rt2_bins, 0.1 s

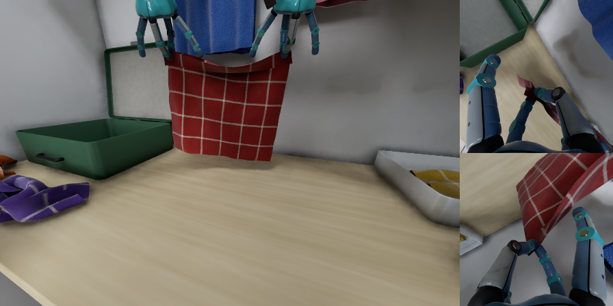R 638 -92 1132, 50 0 -87, 87 7 50, 0, tips 0 -6 123, 75 0 122, 0 5 122, -75 0 122. L 638 192 1132, 51 0 -86, 86 -6 50, 0, tips 0 5 122, 75 0 122, 0 -7 123, -79 0 121. Base. Head 4 20. Camera 170 7 1037, 94 7 -34, 7 -100 0

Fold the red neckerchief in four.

0 128 128 127 128 128 128 255 128 128 128 128 128 128 128 128 128 128 128 128 128 128 127 128 128 128 255 128 128 128 128 128 128 128 128 128 128 128 128 128 128 128 128 128
